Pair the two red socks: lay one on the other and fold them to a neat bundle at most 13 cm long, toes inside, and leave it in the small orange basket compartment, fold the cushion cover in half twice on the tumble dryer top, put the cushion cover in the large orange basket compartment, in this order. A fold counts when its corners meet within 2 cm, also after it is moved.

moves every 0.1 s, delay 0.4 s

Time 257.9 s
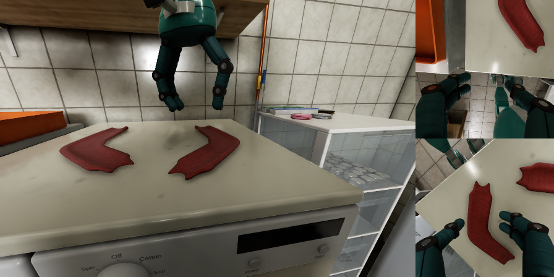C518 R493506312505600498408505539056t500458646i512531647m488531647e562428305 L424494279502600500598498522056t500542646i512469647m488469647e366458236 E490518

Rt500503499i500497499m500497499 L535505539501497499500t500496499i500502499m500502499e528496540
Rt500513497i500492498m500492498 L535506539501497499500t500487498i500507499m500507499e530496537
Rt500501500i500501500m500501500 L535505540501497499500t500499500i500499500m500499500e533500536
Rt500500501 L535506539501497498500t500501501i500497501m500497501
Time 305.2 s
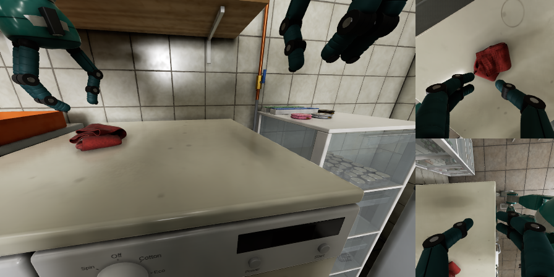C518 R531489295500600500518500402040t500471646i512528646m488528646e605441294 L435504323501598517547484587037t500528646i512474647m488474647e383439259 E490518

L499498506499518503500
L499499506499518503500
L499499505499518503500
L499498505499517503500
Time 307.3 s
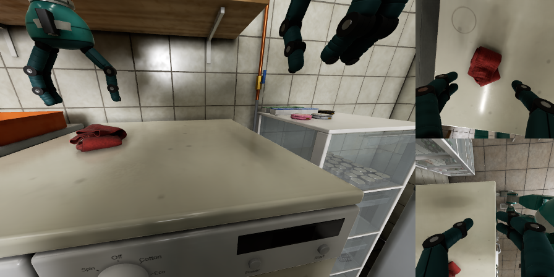C518 R531490295500600500518500402040t500471646i512528646m488528646e605441294 L434502330498599512595498531111t500565646i512438647m488436647e387440264 E490518

hold
hold
L500502500499501500500
L500506501498503500500
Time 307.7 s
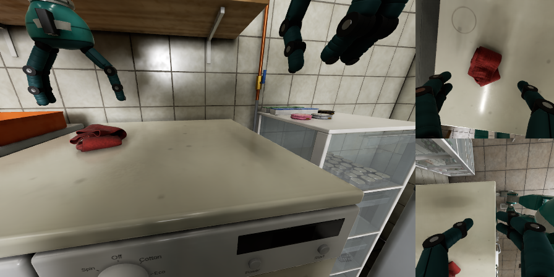C518 R531490295500600500518500402040t500471646i512528646m488528646e605441294 L434502330498599512595498531118t500568645i512433647m488433647e387440264 E490518

L500513504497506500500
L500520507496510500500
L500526507495513500500
L500528507494512500500
L501527506495510500500
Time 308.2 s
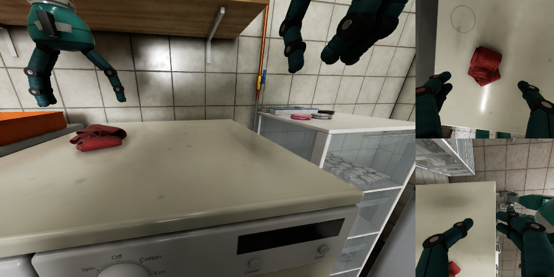C518 R531490295500600500518500402040t500471646i512528646m488528646e605441294 L434504330498599510596499528118t500569645i512433647m488433647e387442266 E490518

L501525504497506500500
L500522502499503500500
L500520500
L500516500
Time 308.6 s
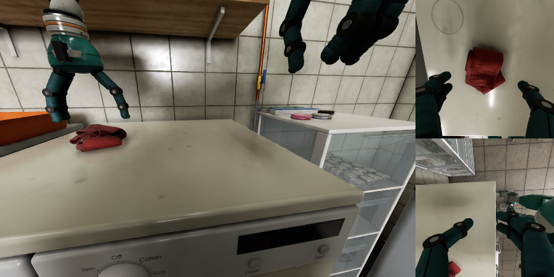C518 R531490295500600500518500402040t500471646i512528646m488528646e605441294 L434515333500600502599500511118t500569645i512433647m488433647e391448271 E490518

L500511500
L500506500
hold
hold
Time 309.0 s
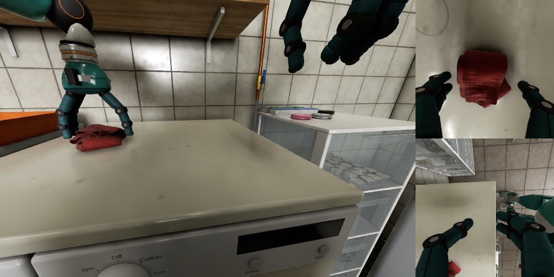C518 R531490295500600500518500402040t500471646i512528646m488528646e605441294 L434525333500600500600500506118t500569645i512433647m488433647e391453273 E490518

L500500500
hold
Lt500492500i500508500m500506499
Lt500487500i500512500m500511499
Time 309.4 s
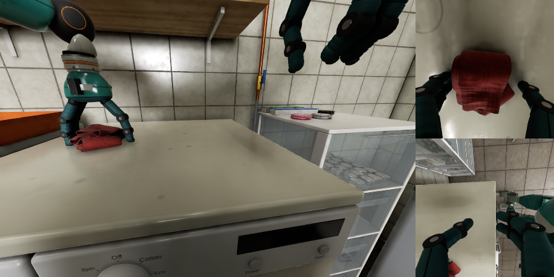C518 R531490295500600500518500402040t500471646i512528646m488528646e605441294 L434527333500600500600500507118t500569645i512433647m488433647e391453273 E490518

Li500512500m500511500
Lt500492500i500512500m500512500
Lt500495500i500512500m500513500
Lt500496500i500512500m500512500
Lt500495500i500512500m500512500
Lt500493500i500512500m500512500
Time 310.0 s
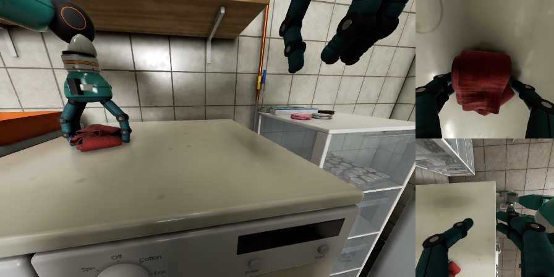C518 R531490295500600500518500402040t500471646i512528646m488528646e605441294 L434527333500600500600500507094t500556645i512446647m488445647e391453273 E490518

Lt500491500i500512500m500512500
Lt500491500i500512500m500512500
Lt500491500i500505500m500510500
L500500500t500490500i500505500m500505500
